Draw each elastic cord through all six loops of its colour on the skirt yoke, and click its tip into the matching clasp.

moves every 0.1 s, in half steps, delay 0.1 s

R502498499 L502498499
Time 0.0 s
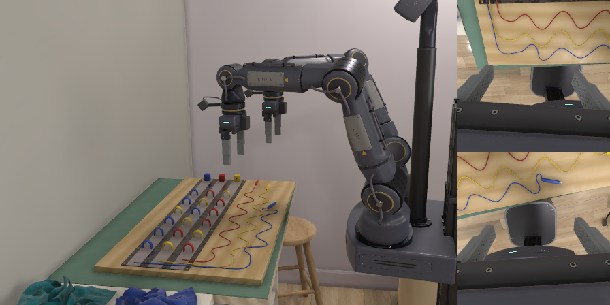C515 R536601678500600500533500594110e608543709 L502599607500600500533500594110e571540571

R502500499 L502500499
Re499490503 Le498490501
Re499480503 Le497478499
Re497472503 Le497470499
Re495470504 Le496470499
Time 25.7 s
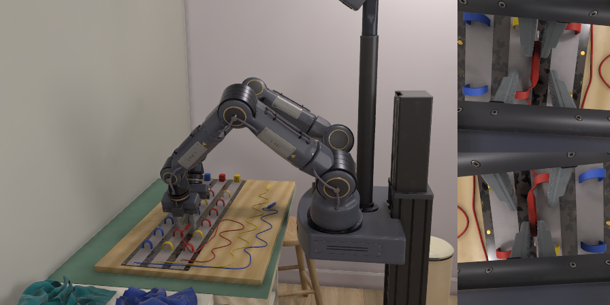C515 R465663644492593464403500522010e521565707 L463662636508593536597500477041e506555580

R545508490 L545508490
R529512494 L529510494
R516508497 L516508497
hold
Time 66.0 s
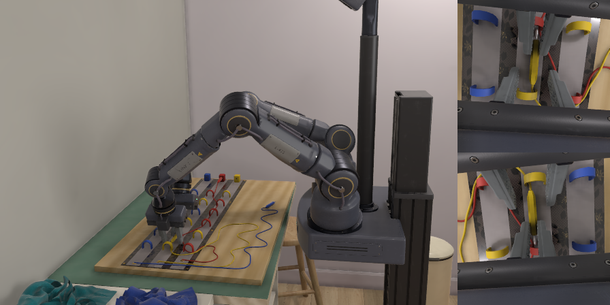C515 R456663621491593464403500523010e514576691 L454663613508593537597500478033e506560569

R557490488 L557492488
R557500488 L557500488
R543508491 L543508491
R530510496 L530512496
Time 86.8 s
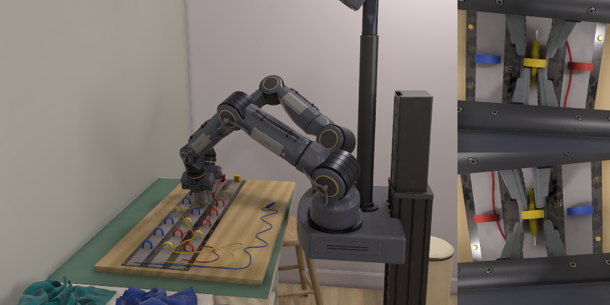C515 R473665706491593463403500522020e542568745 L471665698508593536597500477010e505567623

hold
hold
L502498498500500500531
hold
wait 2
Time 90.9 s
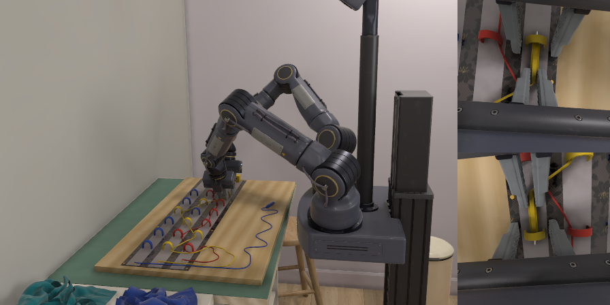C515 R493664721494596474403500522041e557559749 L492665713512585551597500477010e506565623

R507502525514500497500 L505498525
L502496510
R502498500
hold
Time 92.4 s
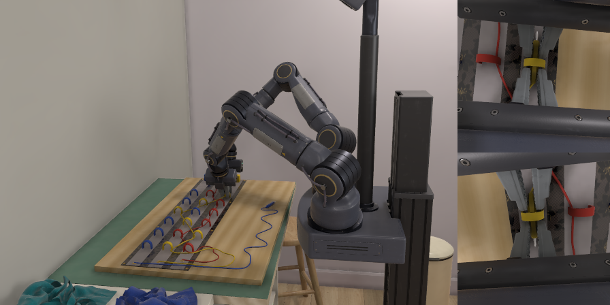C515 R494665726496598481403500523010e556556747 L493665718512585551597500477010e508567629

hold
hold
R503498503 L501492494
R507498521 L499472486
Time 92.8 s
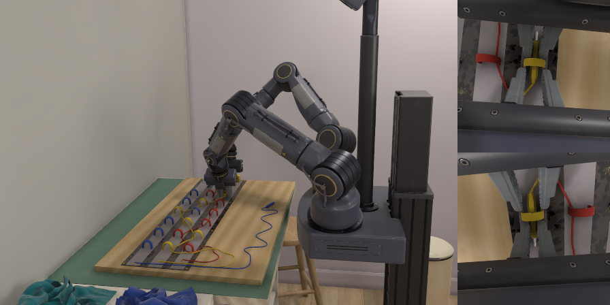C515 R494665726495598481403500523010e556556747 L493665718512585551597500477022e508567629

R512498545 L502456469498500500500
R518498566 L510452443492500502500
R521496579 L522464420484500503500
R522494583 L533486407478500505500
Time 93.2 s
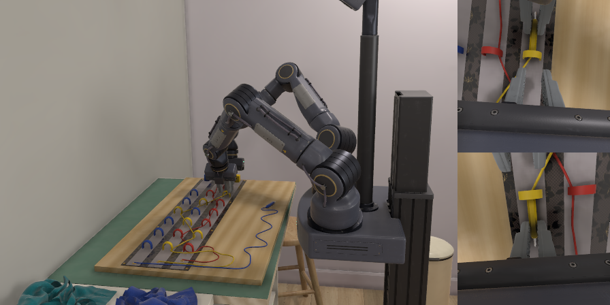C515 R496665733496598481403500523010e559557749 L493659714512586550597500477022e510560624

R519494580 L537514414478500505500e537458492
R517494568 L531542442486500503500e518488508
R514496554 L522552471
R510496539 L515544486496500501500
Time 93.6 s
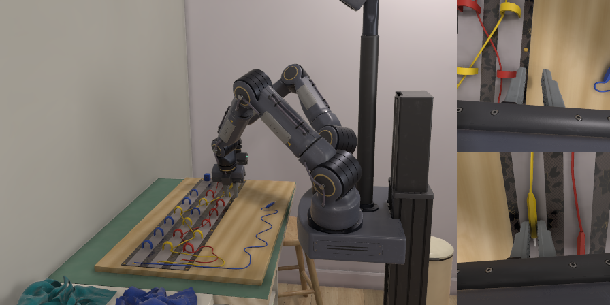C515 R500664751495598481403500523010e565559753 L500659696508592538597500478022e517551621

R507496521 L509526494
hold
R502498500
hold
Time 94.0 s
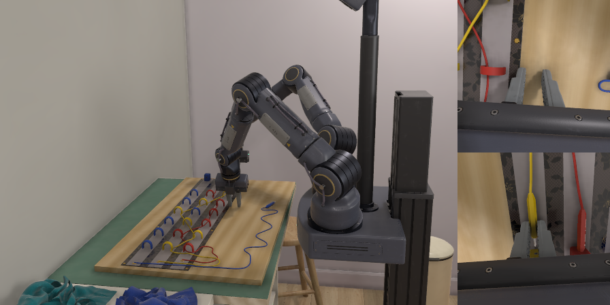C515 R502664757495598481403500523010e566560755 L502666694508593536597500478022e516553624

hold
R503498503 L502500500
R504496507 L500504502
R504496511 L500506500
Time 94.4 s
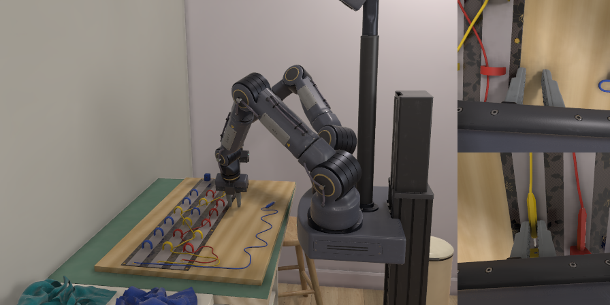C515 R502664758495598481403500523010e567560755 L501666695508593536597500478022e516553624

R503498512 L502506498
R504498509
R504498509 L502506498
R505498515 L501506496
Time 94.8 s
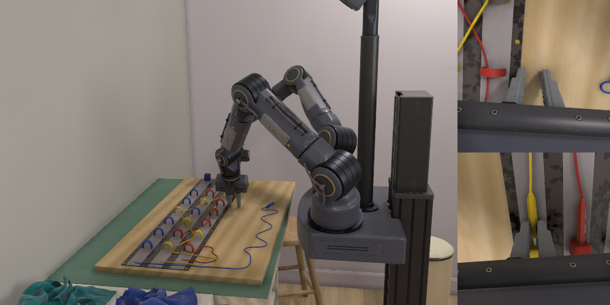C515 R502664760495598481403500523010e567561755 L501667695508593537597501478022e515554624

R507500521502498500500 L501508494
R507500525504500499500 L500512490
R507500525506500499500 L499514486
R507500525 L499516484498500498500
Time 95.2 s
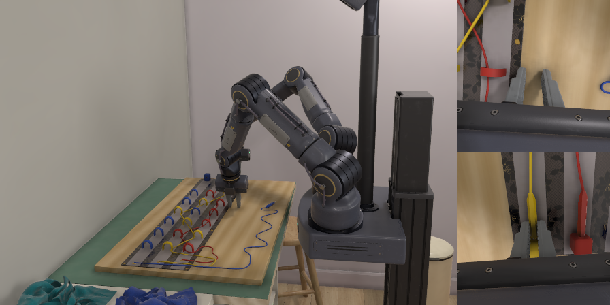C515 R503664763496598481402500522010e567562756 L501667695508592537597501477021e515554624

R507500523 L498516482
hold
hold
R506500517 L499514486
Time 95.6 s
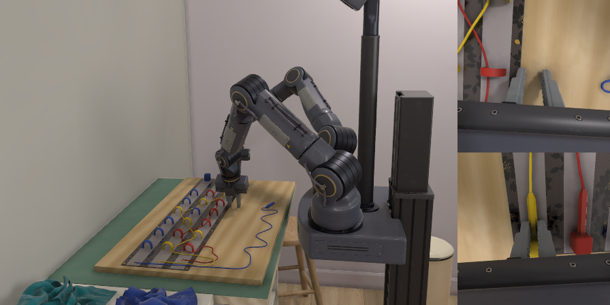C515 R503664763496598481402500522010e567562756 L501667695508592539597502476022e514554623

R504500511 L499512488
R503500505504502499500e505502503 L500510492
R502498500e505502503 L501508494
R502498498500500500500e502500502 L501506496
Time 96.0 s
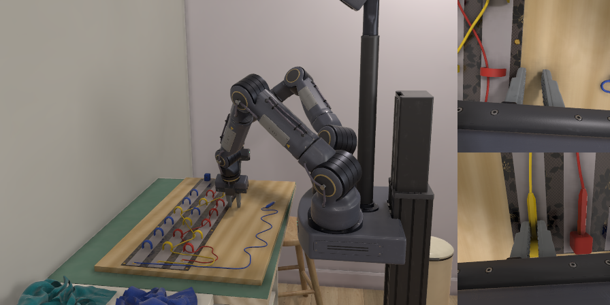C515 R503664763496598481403500522010e568562756 L501667695508592538597501477021e515554623

R501498496
hold
hold
hold
R502498498500500500515 L502500498
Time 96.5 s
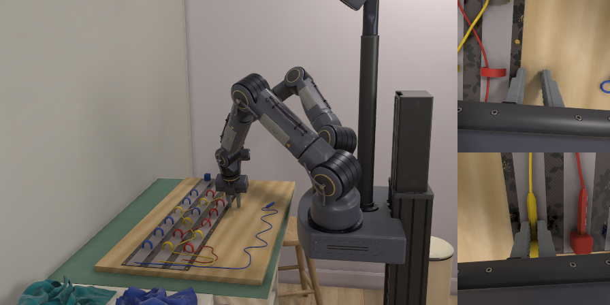C515 R503664763496598482402500522010e568562756 L501667695508593537597501477021e515554624

R502498500 L502494498
L502492498
hold
hold
hold
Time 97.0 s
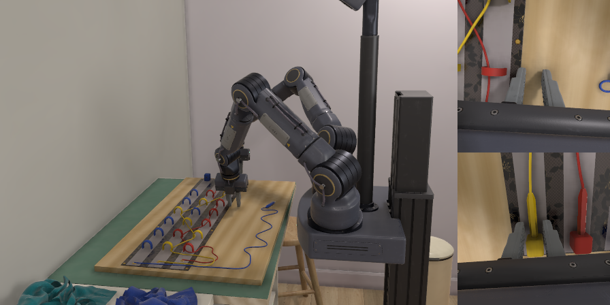C515 R503664764496598481402500522025e568562756 L501666695508593536597500477022e516553624

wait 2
R501476496 L501488494
R504454489 L499474488
R514448462500504502500 L497464478
R529458436498510502500 L495462468
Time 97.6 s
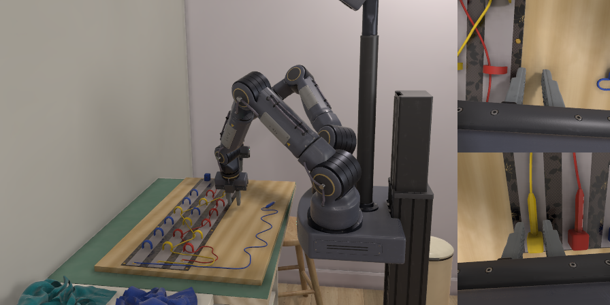C515 R503660763496598481402500522025e569559755 L501664694508593536597500477022e516552622

R540476418498514500500 L493472457
R546492410498514500500 L491486449
R547500406496514501500 L489494447
R549500406496514501500 L488494445
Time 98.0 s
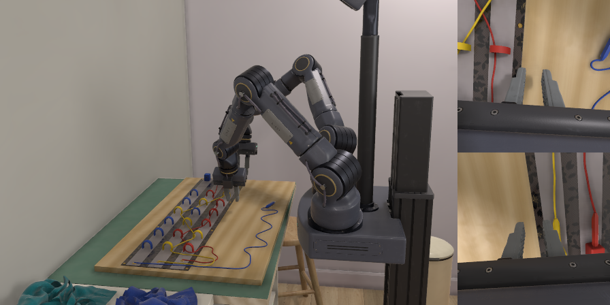C515 R510654748494598481405500530025e576549748 L500658686508593537597500477022e517547614

R548500408496514501500 L488494445
R549502406496514501500 L488496443
R549502406497514503500 L488496445
R548502408498514502500 L490496445
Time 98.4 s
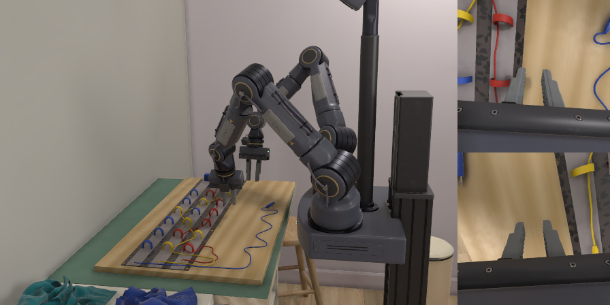C515 R520655728491597479408500540025e581541740 L497657675508593537597500477022e516545605

R549506406498514500500 L490496445
R548512408496514501500 L488496445
R542516419496512501500 L489496451
R535518433496510501500 L491496459
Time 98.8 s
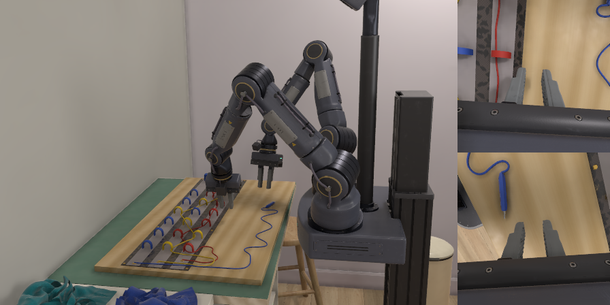C515 R530656709487597479413499550025e582536734 L494657664508593537597500477022e516544596

R524514452498508500500 L496498472
R516510470 L498498482
R507504486
R503502495
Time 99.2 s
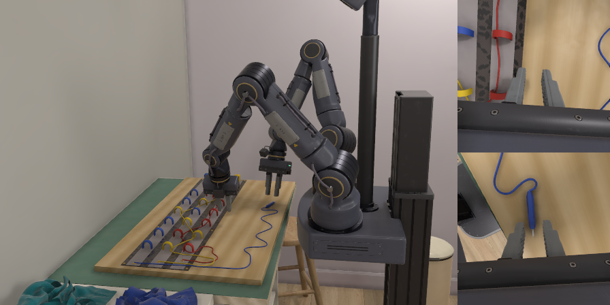C515 R536660699486597479416499554025e579535731 L493656657508593537597500477022e516544591

hold
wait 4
R502500500
hold
hold
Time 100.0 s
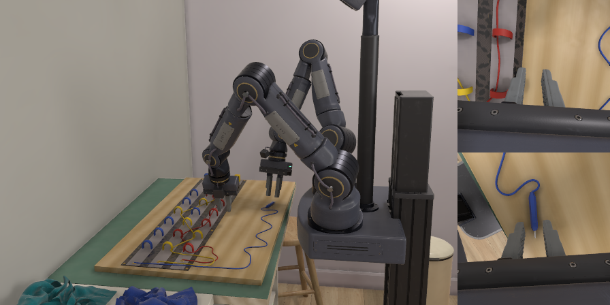C515 R536660698486597479416500554025e578536731 L493656657508593537597500477022e516544591

hold
R500508500
R500520502500502500500
R502526502
R504526499
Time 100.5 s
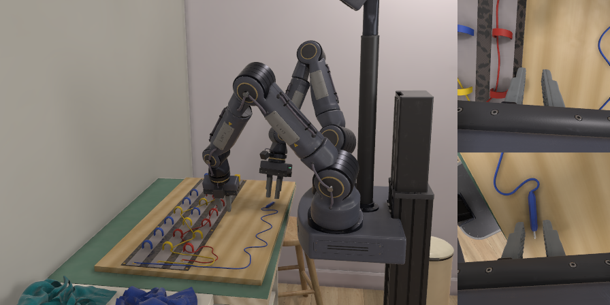C515 R536661698486597479416500555025e575537732 L493656657508593537597500477022e516544591

R502520500 L502498498
R502514500
hold
hold
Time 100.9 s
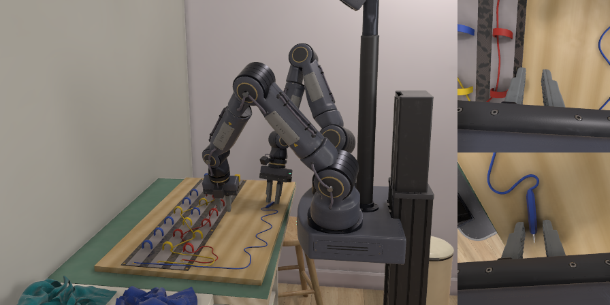C515 R536666699486597478417500555025e568539732 L493656657508593537597500477022e516544591

hold
hold
R500498498500500500475
hold
hold
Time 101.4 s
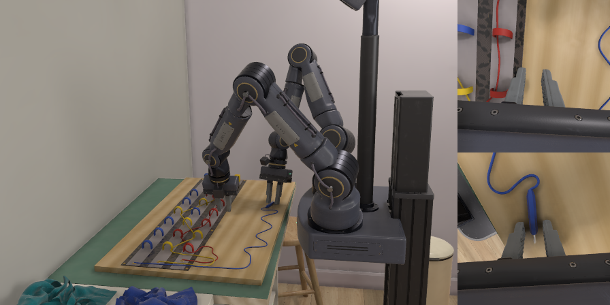C515 R536667698486597479417500555025e568539732 L493656657508593537597500477022e516544591

R502500500
hold
hold
hold
hold
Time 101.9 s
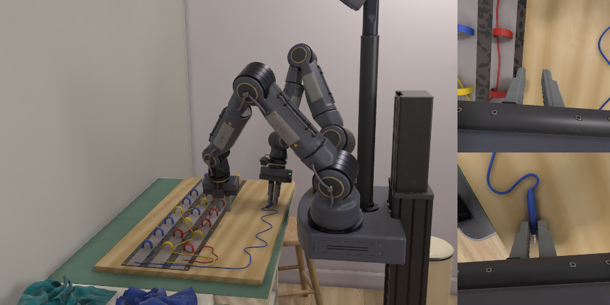C515 R536667699486597478417500555011e568539732 L493656657508593537597500477022e516544591

hold
hold
R497476488 L498500480502500500519
R491456475500498500500 L491500457
R469454451500494500500 L486500434504500499500
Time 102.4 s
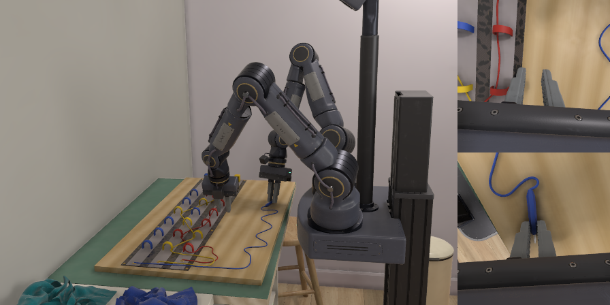C515 R535664697486597479417500555010e570538732 L492656654509592537597500477022e516544590

R446468432500490500500 L483500420506500499500
R431482419500488500500 L481502412506500499500
R427492416498490500500 L481500412504500499500e514502440
R427498417498490500500 L483500414504500499500e515502448
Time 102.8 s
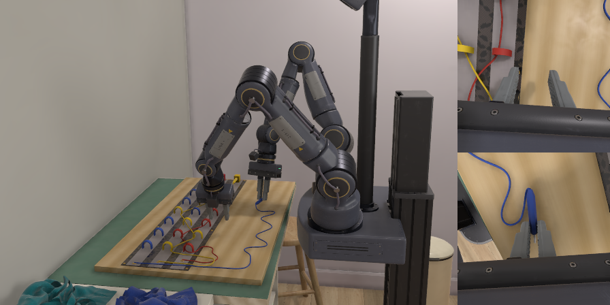C515 R523658683488597478413500549010e566537727 L488657638509591540597500477041e517545576

R425498418500490502500e418528471 L482500414504500499500
R425498418500490502500e421530466 L481500412506500499500
R425498418500490500500 L481500412
R429498417498488500500 L481500414504500499500
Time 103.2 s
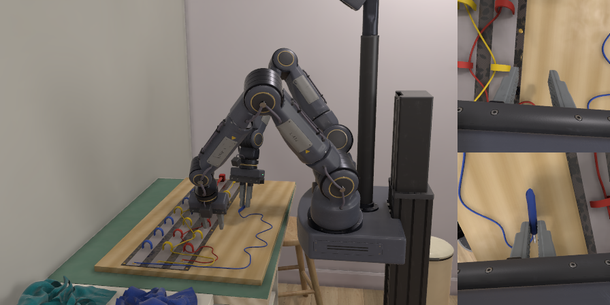C515 R509658668489597477410500544010e549542721 L484657622510590543597500477041e521545565

R433498416498490502500 L482500416504500499500
R438500411500490502500 L481502414504500499500
R444500404500490500500 L481506414504500499500
R452500400500488500500 L486510423
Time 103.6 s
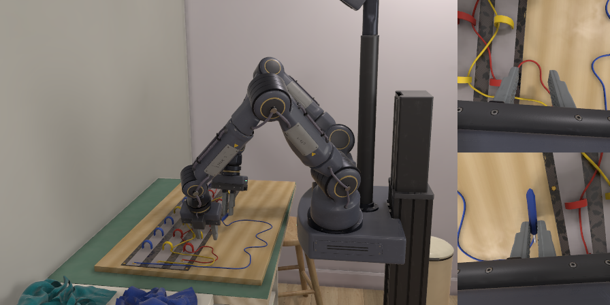C515 R493658647491597476406500535010e535549711 L480657601511588546597500477041e523548556

R460500400498490502500 L489512439502500500500
R469502396498490502500 L493510459
R475502393500490500500 L495508475
R477502394500490500500 L498502490
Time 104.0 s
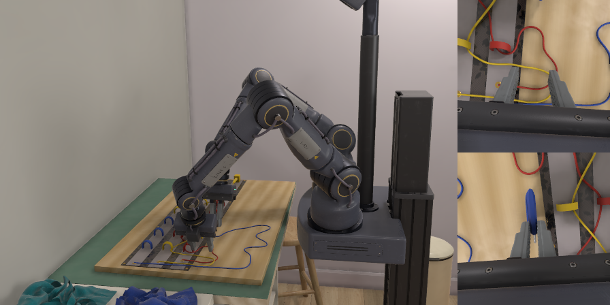C515 R485659625493597475404500528010e525557696 L477660589511587548597500477041e524551550

R477502394498490502500
R481502404 L502498502
R485500419
R488498445500500500500
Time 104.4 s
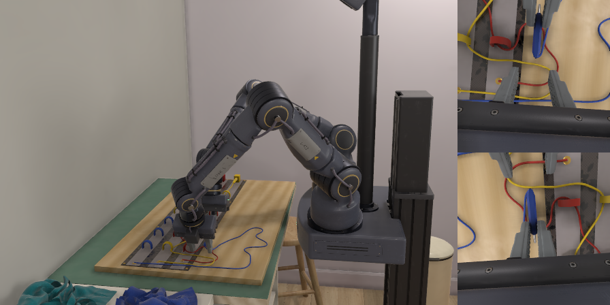C515 R481660606494597475403500523010e520565680 L477660589511587548597500477041e523552550

R492498465
R497498486
hold
R502498502
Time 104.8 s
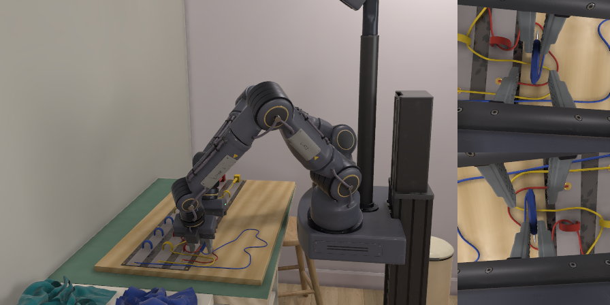C515 R479660598495597475403500523010e519569673 L477660589511587548597500477041e523552550

hold
hold
hold
R503498503 L503498503
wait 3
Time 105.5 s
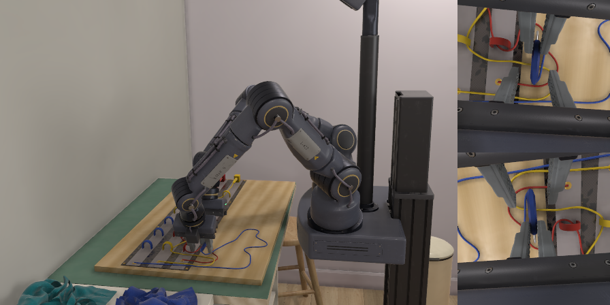C515 R479660598494597475403500523010e519568673 L477660589511587548597500477041e523552550

L503498503500500500460
L503500503
L503500503
hold
hold
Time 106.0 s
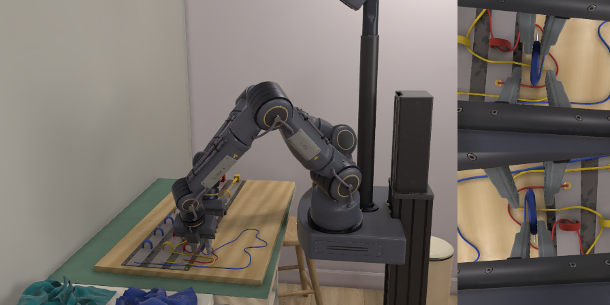C515 R479660598494597475403500523010e519568673 L477660589511587548597500477026e523552550

hold
hold
hold
R502498502500500500531
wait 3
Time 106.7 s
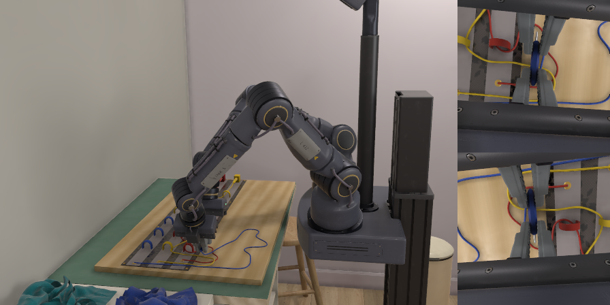C515 R479660598494597475403500523010e519568673 L477660589511587548597500477010e523552550

hold
hold
hold
hold
R499488506498500500500 L496500493
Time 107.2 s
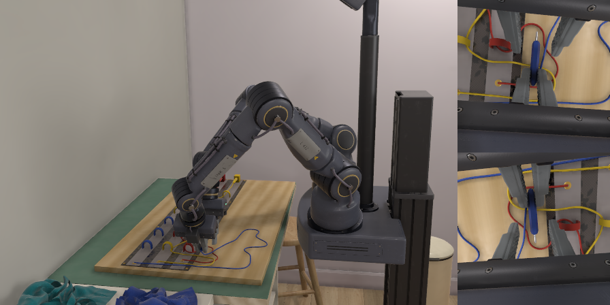C515 R479660598494597475403500523041e519568673 L477660589511587548597500477010e523552550

R495474513 L489502476
R478470521497500503500 L469504468
R455480528493500506500 L442506467
R433490533491500506500 L421508482
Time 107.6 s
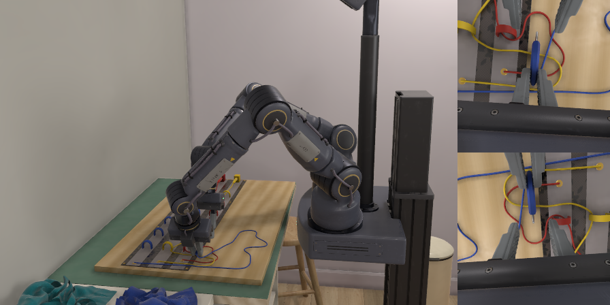C515 R476655601493596474403499523041e519567675 L472661584511587548597500477010e522554549

R429496532489498506500 L413506504
R429498532489498506500 L408502520
R429500534489500506500 L409502524
R431500531489500506500e479544525 L411502523
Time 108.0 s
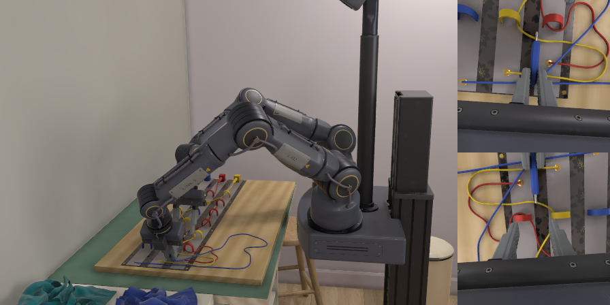C515 R460655607489594466402497522041e516572682 L453662585511587548597500477010e511563551

R431500531491500506500e480548521 L410502521
R429500534491500506500 L417502522
R429498532489500506500 L431502521
R437500530489500506500 L453504520
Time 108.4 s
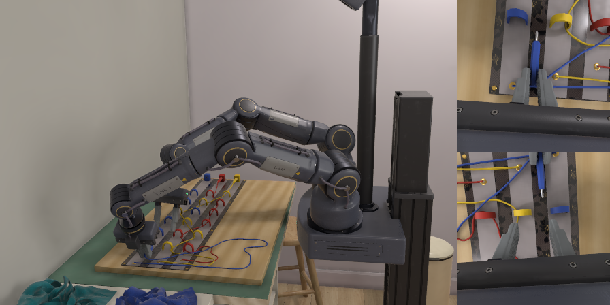C515 R445655614486591460403494522041e512581686 L435663589511587548597500477010e500576558

R454498522493500506500 L480506523
R470504513497500503500 L498504527
R488514501 L507500533
R498526490 L511498543
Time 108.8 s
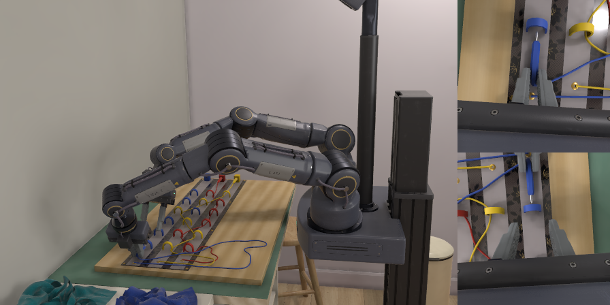C515 R436656617484588456403493522041e510588687 L430665594511587548597500477010e496582562

R499532486 L514500554
R499534488 L513498552
R500524492 L512498538
R503514495 L509498523
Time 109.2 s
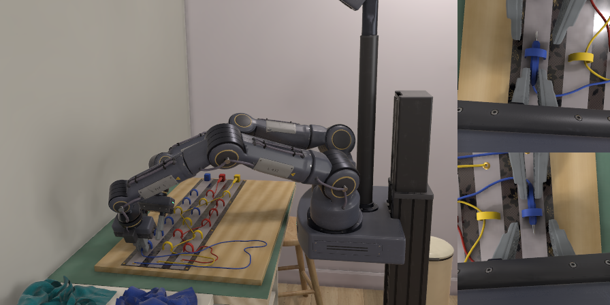C515 R435663615484588456403493522041e509593683 L433665604511587548597500477010e496579565

L504498511
R502500502
hold
hold
R502500502498500500460
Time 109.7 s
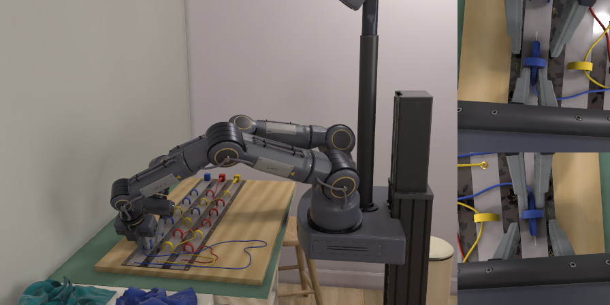C515 R435664614484588456403493522041e509595682 L433665606511587548597500477010e496578566

R502502502
hold
hold
hold
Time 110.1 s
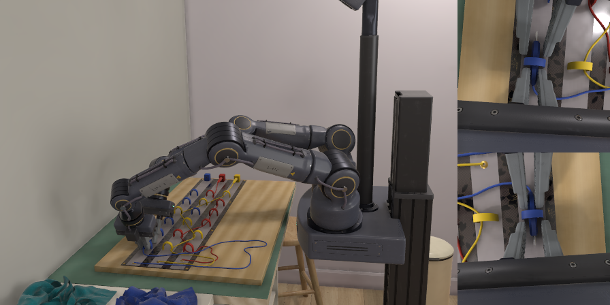C515 R435665614484588455403493522014e509595683 L433665606511587548597500477010e496578566

hold
hold
hold
L502498502500500500531
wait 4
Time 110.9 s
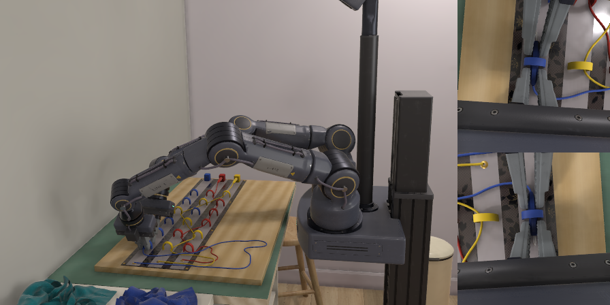C515 R435665614484588455403493522010e509595683 L433665606511587548597500477010e496578566

hold
hold
hold
R508498517 L508494517494500501500
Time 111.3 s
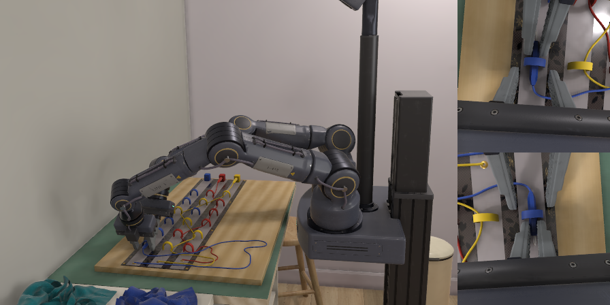C515 R435665614484588455403493522010e509595683 L433665606511587548597500477041e496578566

R514498546 L514490544486500503500
R515498562 L515490560483500506500
R514498554498500500500 L513496552485500505500
R511498530 L509500531490500502500
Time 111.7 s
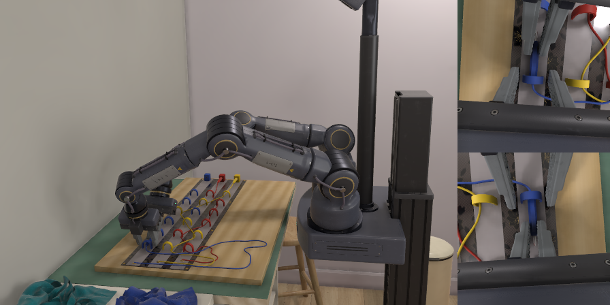C515 R436665622483588455403493523010e509591691 L435664613509591541597500477041e497573572

L505500513
R504498501 L502498502498500500500
R502498502
hold
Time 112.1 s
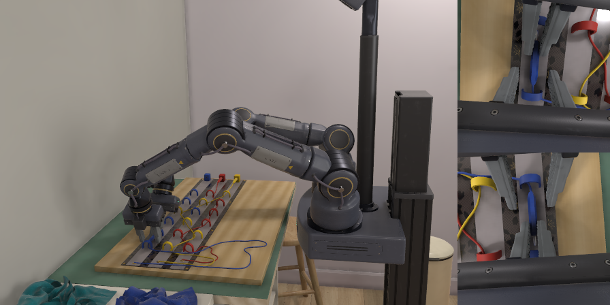C515 R438665625483588455403493522010e509590695 L436664617508593537597500477041e497571575

hold
L503500503500500500460
L503502503
hold
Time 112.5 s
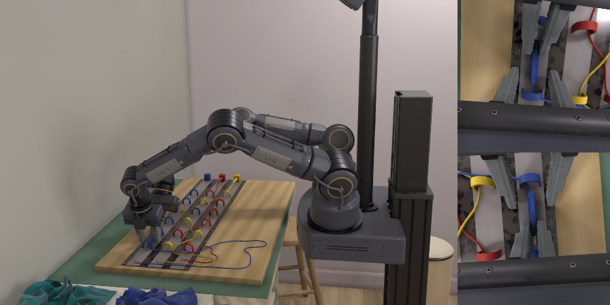C515 R438665626483588455403493522010e509590695 L436664617508593537597500477041e497571575

hold
hold
hold
hold
